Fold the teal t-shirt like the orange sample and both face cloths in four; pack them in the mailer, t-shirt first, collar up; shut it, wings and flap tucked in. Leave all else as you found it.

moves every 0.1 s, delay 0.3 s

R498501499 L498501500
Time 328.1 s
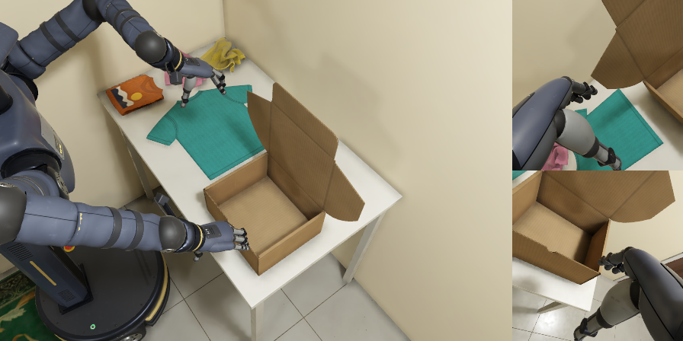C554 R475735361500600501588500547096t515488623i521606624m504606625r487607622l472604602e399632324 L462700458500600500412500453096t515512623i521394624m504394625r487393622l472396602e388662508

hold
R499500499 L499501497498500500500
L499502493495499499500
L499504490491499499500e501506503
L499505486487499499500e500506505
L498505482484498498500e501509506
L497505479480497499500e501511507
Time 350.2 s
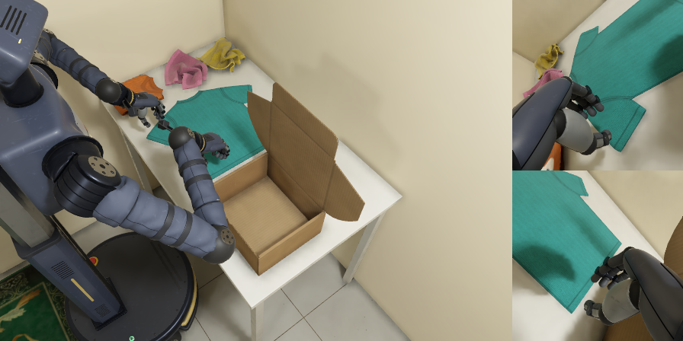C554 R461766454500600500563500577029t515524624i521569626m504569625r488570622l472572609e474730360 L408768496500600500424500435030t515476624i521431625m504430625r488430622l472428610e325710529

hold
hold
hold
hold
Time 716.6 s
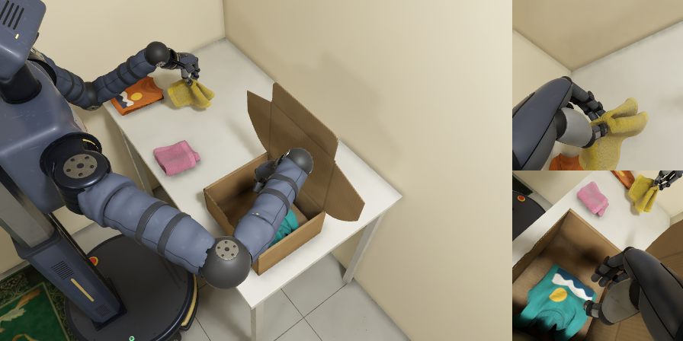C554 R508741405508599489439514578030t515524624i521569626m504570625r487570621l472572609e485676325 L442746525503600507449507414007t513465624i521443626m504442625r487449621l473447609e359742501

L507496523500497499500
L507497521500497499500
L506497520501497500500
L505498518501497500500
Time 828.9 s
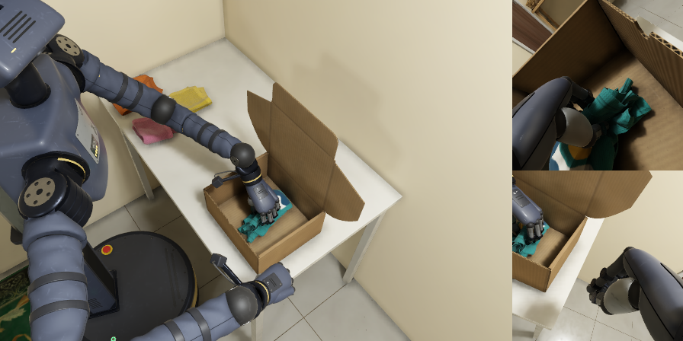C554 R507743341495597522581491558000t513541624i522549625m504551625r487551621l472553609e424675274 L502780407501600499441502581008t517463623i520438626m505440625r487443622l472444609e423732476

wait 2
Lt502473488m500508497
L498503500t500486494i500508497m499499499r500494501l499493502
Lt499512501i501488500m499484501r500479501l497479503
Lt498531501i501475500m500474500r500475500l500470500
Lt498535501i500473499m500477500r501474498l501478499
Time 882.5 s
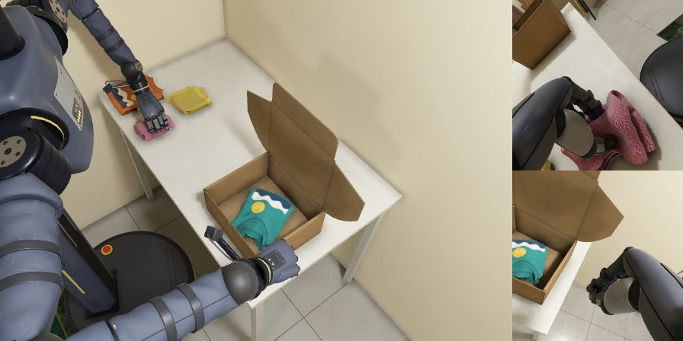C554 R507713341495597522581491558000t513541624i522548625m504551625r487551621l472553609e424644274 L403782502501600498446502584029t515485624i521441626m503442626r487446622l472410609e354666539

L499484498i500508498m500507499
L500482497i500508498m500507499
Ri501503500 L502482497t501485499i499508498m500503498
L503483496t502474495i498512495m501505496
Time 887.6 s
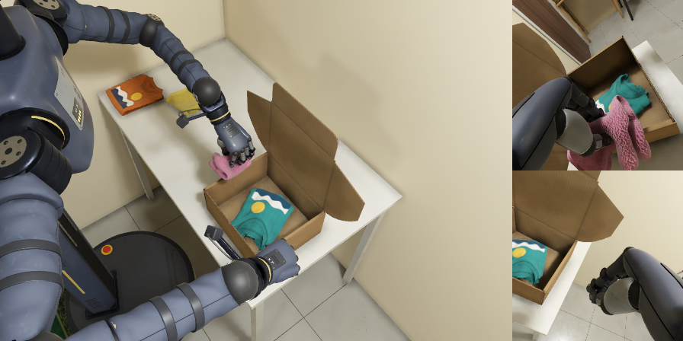C554 R507713342495598522581491558000t513541624i522549625m504551625r487551621l472553609e424645274 L482737429501600498431502572014t512480625i521452625m502450627r487452622l472428609e418687510

L516513481500498499500l500501500
L515521482500498499500
L512527485500498500500l500501500
L509528489500498500500l500501500
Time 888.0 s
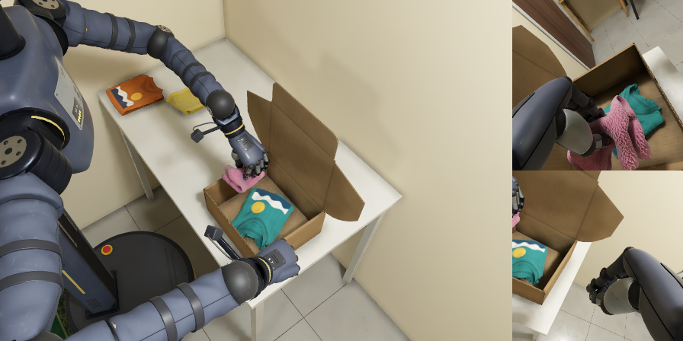C554 R507713342495598522581491558000t513541624i522549625m504551625r487551621l472553609e424645274 L492739418500600498428501570014t511480625i521452625m502450627r487452622l472429609e426688499

L505527494500498499500
L501525497l500502500
L499524499
L499522499e503502487
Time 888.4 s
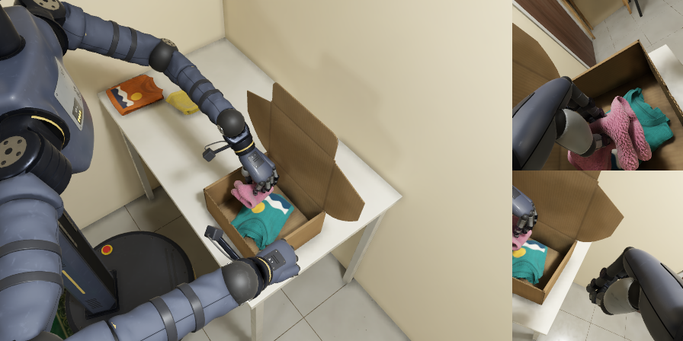C554 R507713342495597522581491558000t513541624i522549625m504551625r487551621l472553609e424645274 L499749411500600498427501568014t511480625i521452625m502450627r487452622l472430609e428692489

L499521499l501502500
L499518499
L497512499
hold
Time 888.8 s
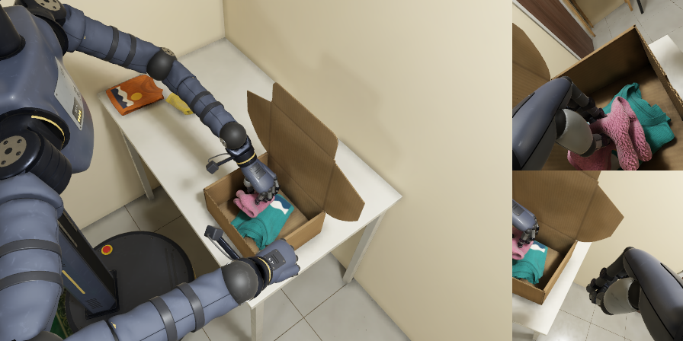C554 R507712342495597522581491558000t513541624i522549625m504551625r487551621l472553609e424645274 L500760410501600498426502567014t511480625i521452625m502450627r487452622l472431609e427695485

Ri500502500 Lt506467490l500501500
hold
hold
Ll501502500
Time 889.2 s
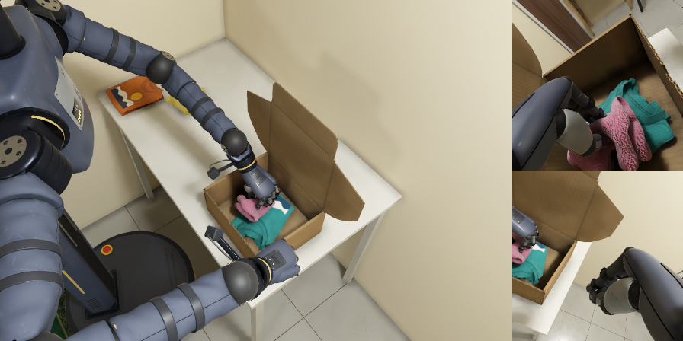C554 R507713341495597522581491558000t513541624i522549625m504551625r487551621l472553609e424644274 L501765410501600498426502567014t511480625i521452625m502450627r487452622l472432609e427696483

hold
L498499500
Ll500502500
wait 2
Ll501502499
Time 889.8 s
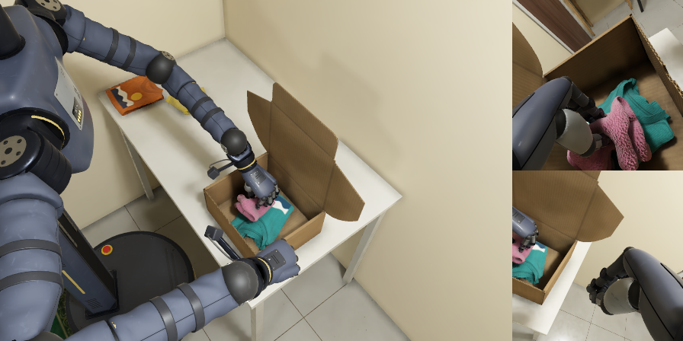C554 R507713342495597522581491558000t513541624i522549625m504551625r487551621l472553609e424644274 L501765410501600498426502567014t511480625i521452625m502450627r487452622l472434609e427696483

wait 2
L497504500
L497507499
L498509499
L498510499
Ri501503501 L498511498
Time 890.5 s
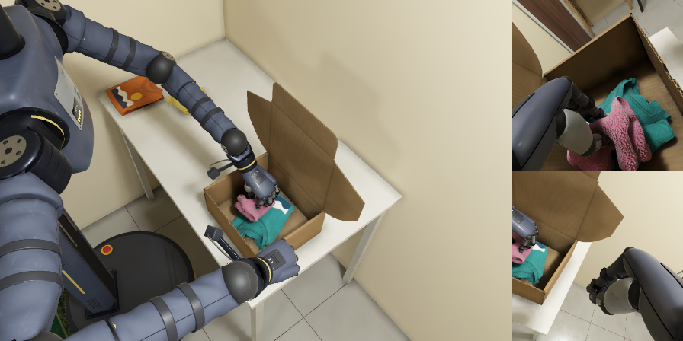C554 R507713342495597522581491558000t513541624i522549625m504551625r487551621l472553609e424644274 L501765410501600498426502567014t511480625i521452625m502450627r487452622l472437609e427696483

L499511497
Ri501502500 L501510495
Rt501503499 L502509494
Ri500501500 L501509494
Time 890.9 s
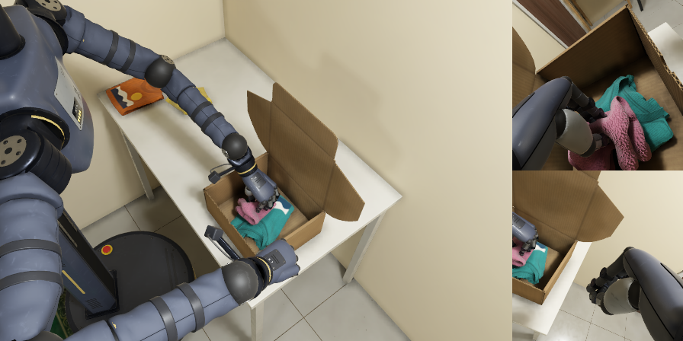C554 R507713342495597522581491558000t513541624i522549625m504551625r487551621l472553609e424644274 L501770409501600498426502567014t511480625i521452625m502450627r487452622l472437609e426698480

L500509495
L499507495
L498506497
hold
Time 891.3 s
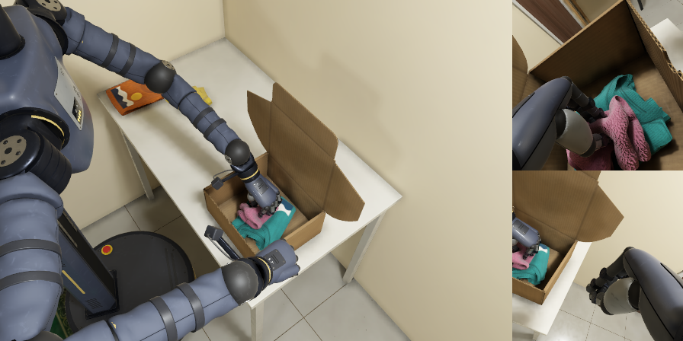C554 R507713342495597522581491558000t513541624i522549625m504551625r487551621l472553609e424644274 L503775407501600498426502567014t511480625i521452625m502450627r487452622l472437609e427698475

hold
L497501500
hold
hold
hold
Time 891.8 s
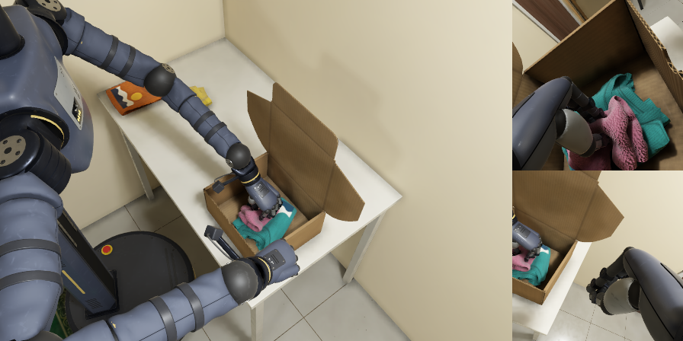C554 R507713342495597522581491558000t513541624i522549625m504551625r487551621l472553609e424644274 L503776406501600498426502567013t511480625i521452625m502450627r487452622l472437609e427699472

Lt506467491
L497500500500500501500t506474494i499507497m502503497r499495501l500496501
Lt504494499i501480504m501483501r498477503l499485502
Lt504513500i500462502m499464500r499461501l500476501
L496501500t504519500i500463501m501466500r499464500l500480499
Lt503522499i499470496m503474497r503473496l502486497
Lt502516498i499480494m504480495l502493498
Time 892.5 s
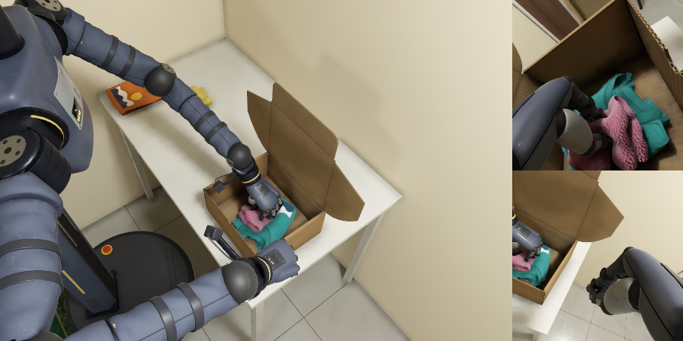C554 R507713342495597522581491558000t513541624i522549625m504551625r487551621l472553609e424644274 L503776406501600498426501567017t511479625i521449626m502446627r486446623l471431610e428698472

Lt500506499i500493498m503485496r502496499
L497499500t499499500i501500500m500497500r500501500
Lt499496501i500504502m499505502
Lt500495501i500505501m498504502r500505500l500503501
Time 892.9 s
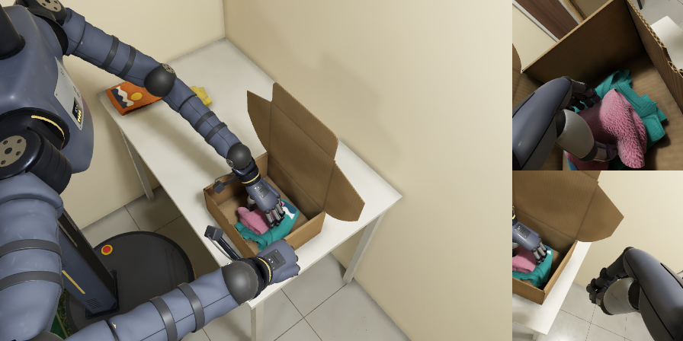C554 R507713342495597522581491558000t513541624i522549625m504551625r487551621l472553609e424644274 L503777406500600498426501567077t516500624i521408625m505409625r487407621l473411609e427699472

L496499500t500491501i500507501m499502501r500506500l500504501
L496499501t500489500i500507500m499502500
Lt500492500m500502500l500502501
Li500503500m500503500r500503500l500503500
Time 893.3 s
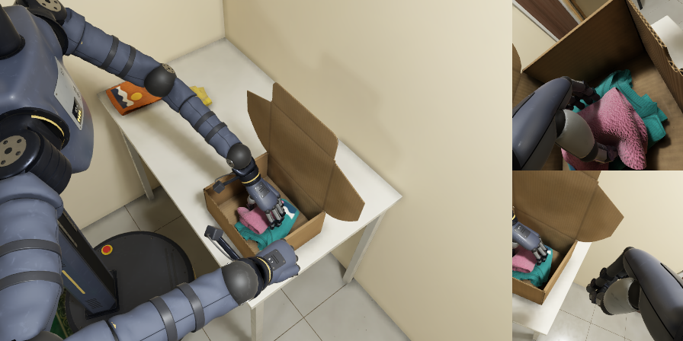C554 R507713342495597522581491558000t513541624i522549625m504551625r487551621l472553609e424644274 L503777406500600498426501567076t515499624i521409625m505406625r488409621l473407608e428699472

L496499500i500503500m500504500r500505500l500506500
L496499501
Lr500504500l500503500
Li500501500m500502500r500503500
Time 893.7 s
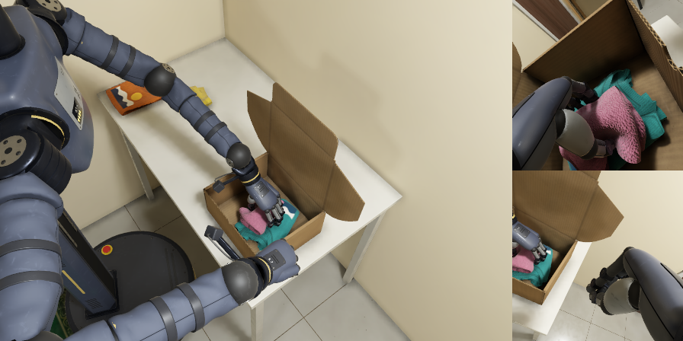C554 R507713342495597522581491558000t513541624i522549625m504551625r487551621l472553609e424644274 L503777407500600498426501567063t515490625i521415625m504408625r488413621l473411609e427699472

L496499500l500501500
L496500501i500501500l500501500
L496500501r500501500l500501500
Li500501500m500501500l500501500
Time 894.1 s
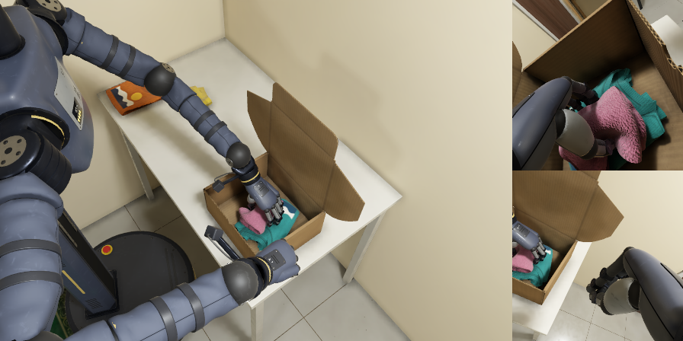C554 R507713342495597522581491558000t513541624i522549625m504551625r487551621l472553609e424644274 L503777407500600498426501567060t515489625i521418626m504412625r488419621l473417609e427699473

L496499500r500502500
L496499501l500501500
Li500501500
hold
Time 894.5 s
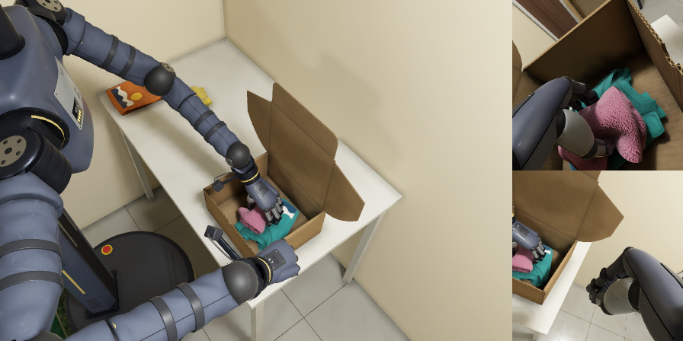C554 R507713342495597522581491558000t513541624i522549625m504551625r487551621l472553609e424644274 L503777407500600498426501567059t515489625i521418626m504413625r488420621l473419609e427699473

L496500500
hold
Lm500501500
L497499500
Ll500501500
Li500501500
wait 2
L498499501
Lr500501500
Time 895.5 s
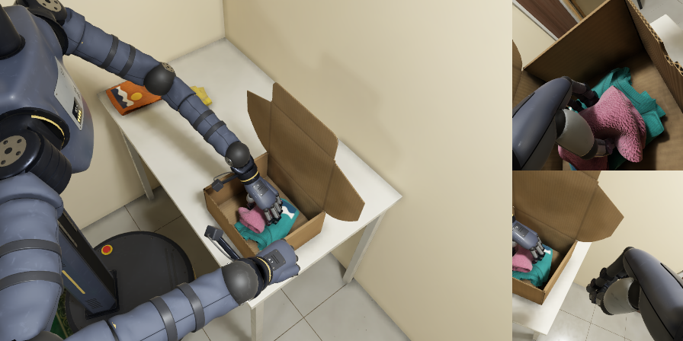C554 R507713342495597522581491558000t513541624i522549625m504551625r487551621l472553609e424644274 L502777408500600498426501567058t515489625i521419626m504414625r488421621l473420609e427699474

L497499500
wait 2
Lr500499500l500499500
L497498500t500507501i500493501m500494501r500492501l500492500
L497497500t500516500i500484501m500486501r500480501l500485498
L497497500t500520499i500482500m500483500r500476500l500480494
L497497500
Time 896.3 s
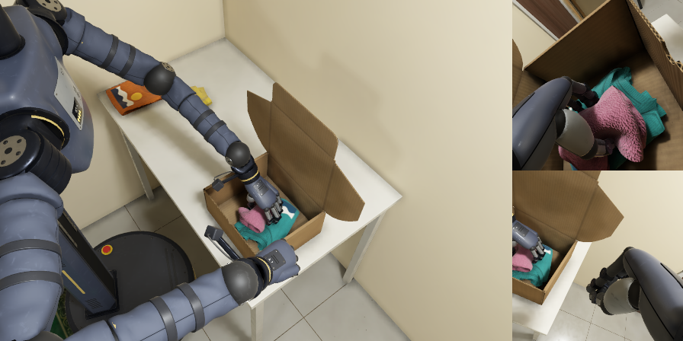C554 R507713342495597522581491558000t513541624i522549625m504551625r487551621l472553609e424644274 L503777408500600498426501567057t515489625i521419626m504414625r488422621l473420609e427699474

L497496500i500491498m500494499r500491499l500492496
L497495499
L497495499
L497494499
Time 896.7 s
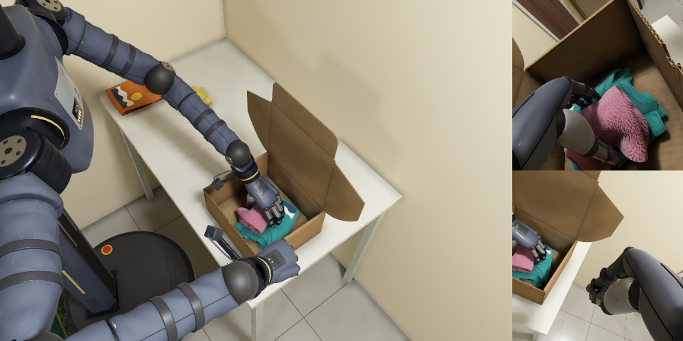C554 R507713342495597522581491558000t513541624i522549625m504551625r487551621l472553609e424644274 L503776408500600498426502567094t515509624i521401626m504398626r488398622l473400605e427699475

L497493500
L497489500
L497484500
L496480500
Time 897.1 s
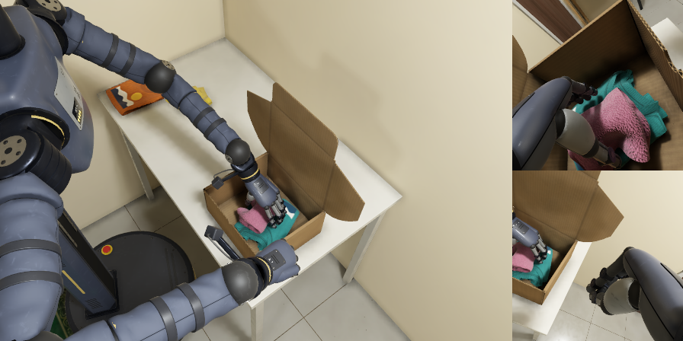C554 R507713342495597522581491558000t513541624i522549625m504551625r487551621l472553609e424644274 L503774408500600498426501567096t515510624i521396625m504396625r488395622l472397603e427698475

L496478500e507490507
L495476500
L494474502
L493473502
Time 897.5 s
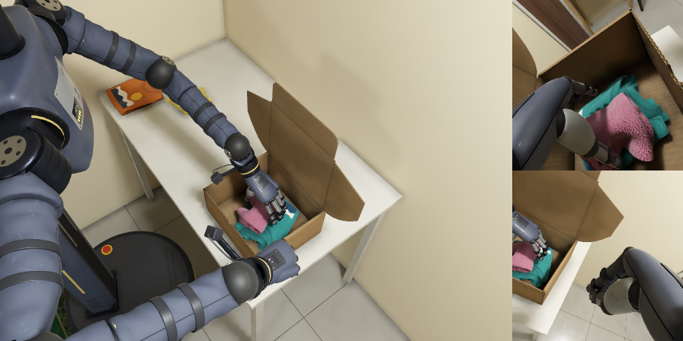C554 R507713342495597522581491558000t513541624i522549625m504551625r487551621l472553609e424644274 L502767408501600498426502567096t515510624i521396625m504396625r488395622l472397603e427697479

L491474503
L490476503
L491478505
L491481504
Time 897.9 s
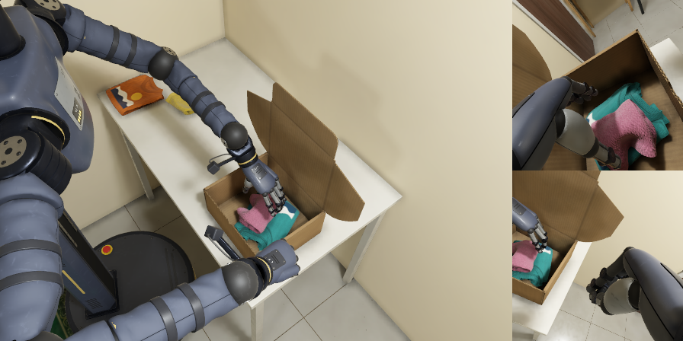C554 R507713342495597522581491558000t513541624i522549625m504551625r487551621l472553609e424645274 L501758409501600498426502567096t515510624i521396625m504396625r488395622l472397603e428694485

L492486503
L494492502
hold
hold
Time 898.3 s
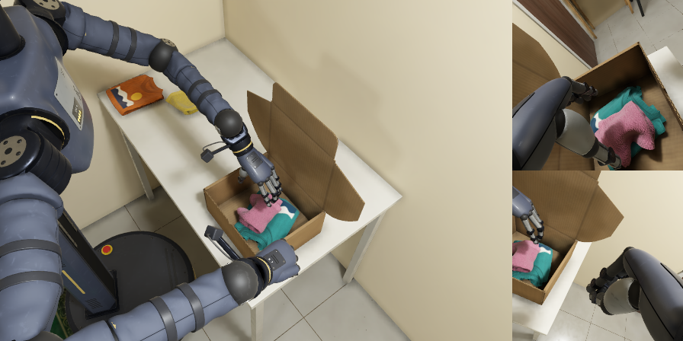C554 R507713342495597522581491558000t513541624i522549625m504551625r487551621l472553609e424645274 L498747410501600498426502567096t515510624i521396625m504396625r488395622l472397603e428691490

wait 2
L498501499
hold
L497501499
hold
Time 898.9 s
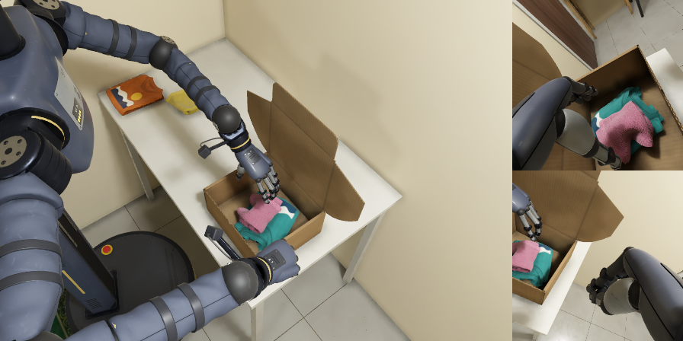C554 R507713342495597522581491558000t513541624i522549625m504551625r487551621l472553609e424645274 L497744411500600498426501567096t515510624i521396625m504396625r488395622l472397603e428691492

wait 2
L500504498500500499500t500489501i500509501m500509500r500508500l500506503
L502507497t500486501i500512501m500512500r500512500l500509504
L503509496t500487500i500512500m500512500r500511500l500508504
L504510496t500490499i500509499m500512500r500511500l500506503
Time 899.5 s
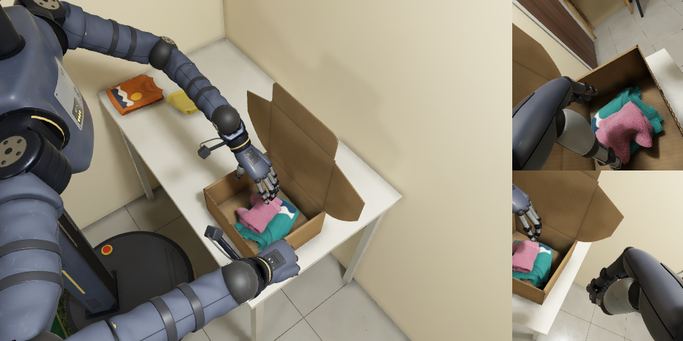C554 R507713342495597522581491558000t513541624i522549625m504551625r487551621l472553609e424645274 L496744411500600498426501567096t515510624i521396625m504396625r488395622l472397603e428691492

L504511495t499489500i500510500m500512500r500512500l500511502
L505512495500500499500t499486500i500512500m500512500r500511500
L505513496t500488500i500512500m500512500r500512500l500512501
L505514495499500499500t500499500i500500499m500501500r500506500l500506500
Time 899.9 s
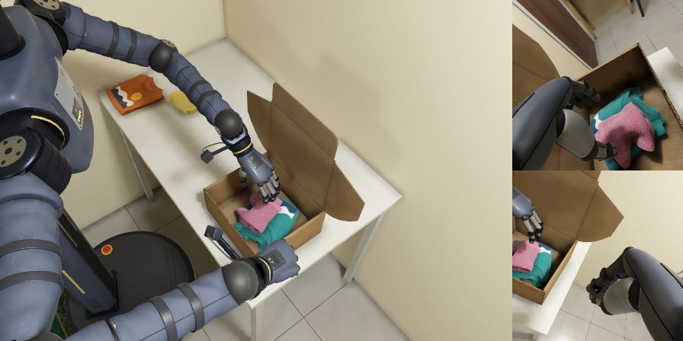C554 R507713342495597522581491558000t513541624i522549625m504551625r487551621l472553609e424645274 L499748410501600498426502567070t516495624i521410625m504410625r488408622l472406607e428692489

L505515495t501492499i500504500m500503500r500507500l500507500
L505515495499500499500t500501500i500501500
L506515494499499499500t501492499i500507500m500505500e506499483
L506516494t500500501i500503500m500503500
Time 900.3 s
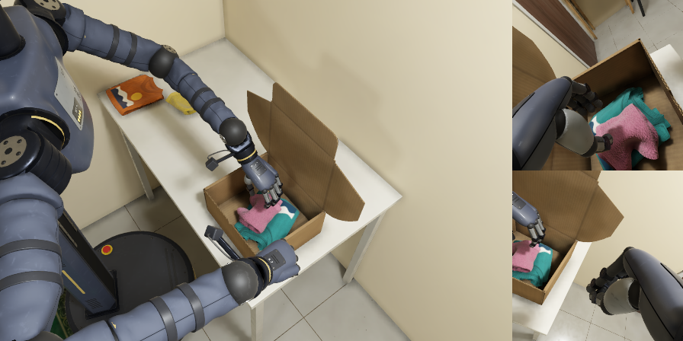C554 R507713342495597522581491558000t513541624i522549625m504551625r487551621l472553609e424645274 L502753407502600498426503567044t515482624i521423625m504423625r488422622l472420609e429693485

L505516495499499498500t500494499i500504499
L503517496t501486497i500508499m500504499
L502516497t500502500i500500501m500501500
L500515498i500498501
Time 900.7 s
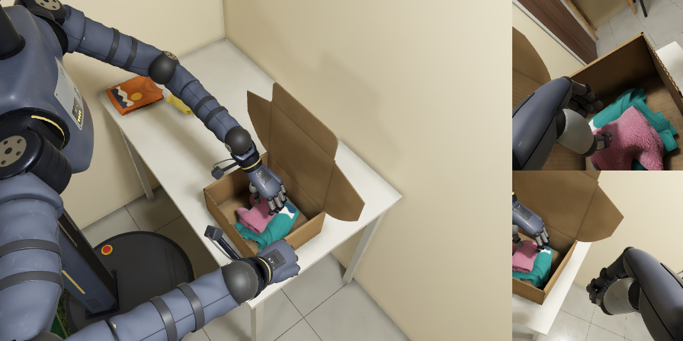C554 R507713342495597522581491558000t513541624i522549625m504551625r487551621l472553609e424645274 L505760405503600496425505566037t516478624i521426625m504426625r488426622l472424609e430694479

L497516499e504498487
L497516499m500499500e506495488
L498514500e505496486
L497513500
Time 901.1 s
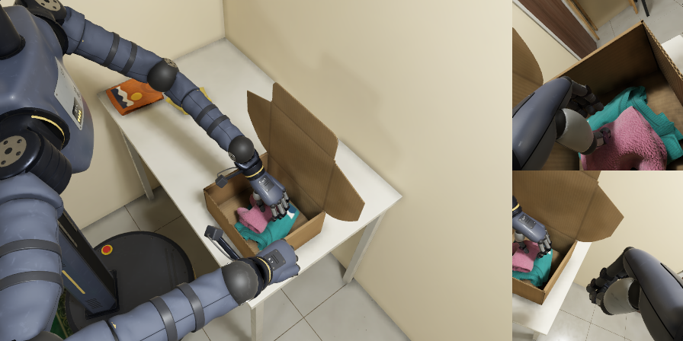C554 R507713342495597522581491558000t513541624i522549625m504551625r487551621l472553609e424645274 L507766404504600496425506566029t516473623i521430625m504428625r488426622l472424609e430696474

L496512500
L495511500t499501500
L495510500
L495508500499500500500
